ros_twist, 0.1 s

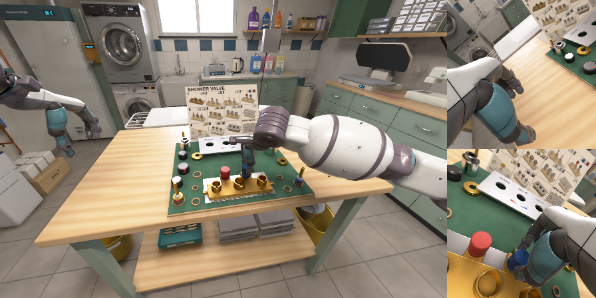R 716 -190 74, 0 2 -100, 99 -11 0, 15, tips 17 32 153, 25 81 155, 9 55 79. L 722 318 236, 1 0 -100, -98 18 -1, 75, tips 21 -11 154, 30 -105 155, 6 -106 154. Base. Head -10 33. Camera 239 -15 481, 83 -14 -55, -17 -99 0

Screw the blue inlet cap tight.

right_twist: {linear: {x: 0.004, y: 0.008, z: 0.002}, angular: {x: 0.00, y: 0.01, z: -0.65}}
right_gripper: {position: 0.000}
right_thumb: {thumb_x: 0.015, thumb_y: 0.011, thumb_z: -0.008}
right_index: {index_x: 0.000, index_y: 0.000, index_z: 0.000}
right_middle: {middle_x: 0.000, middle_y: 0.000, middle_z: 0.000}
left_twist: {linear: {x: 0.000, y: 0.000, z: 0.000}, angular: {x: 0.00, y: 0.00, z: 0.00}}
left_gripper: {position: 0.075}
left_thumb: {thumb_x: 0.000, thumb_y: 0.000, thumb_z: 0.000}
left_index: {index_x: 0.000, index_y: 0.000, index_z: 0.000}
left_middle: {middle_x: 0.000, middle_y: 0.000, middle_z: 0.000}
cmd_vel: {linear: {x: 0.000, y: 0.000}, angular: {z: 0.00}}
head: {pan: 0.00, tilt: 0.00}
